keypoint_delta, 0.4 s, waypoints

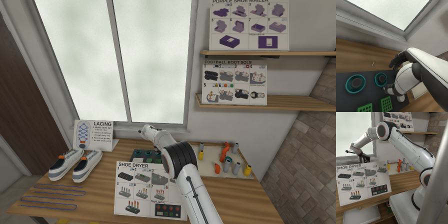R -52 735 757, 2 100 0, 63 -1 77, 67, tips 21 22 177, 34 110 178, 9 110 178, -14 59 87, -31 56 78. Base. Camera 853, 0 46 89, 100 0 0

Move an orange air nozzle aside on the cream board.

R659480483531499487467500511t500500500i499500500m500500500r500499506l501499506 B500500500
